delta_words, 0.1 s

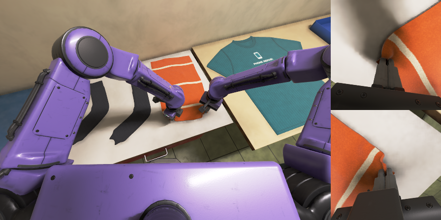R 223 666 331, 0 100 0, 84 0 -54, 5. L 37 666 287, 0 100 0, 54 0 84, 4. Base. Camera 1461, 0 90 44, 100 0 0

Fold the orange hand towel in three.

R left 1 down 3 away 2 tipaway 0 close 1 L right 1 down 3 away 3 tipaway 0 close 4 B500500500
